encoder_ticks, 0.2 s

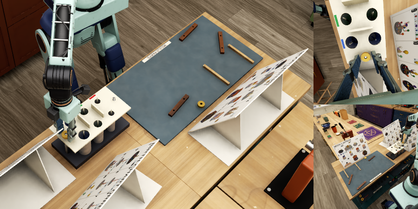R joints 41 44 3 69 -2 66 -143, 501 -389 145, 0 0 -100, 97 25 0, 36. Torso joints 406. Base. Camera 1296 -801 1539, -41 42 -81, 62 78 9
2518,2554,2080,2836,2026,2802,422,36,406,0,0,2048

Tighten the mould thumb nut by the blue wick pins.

2521,2554,2086,2837,2022,2801,402,42,406,0,0,2048
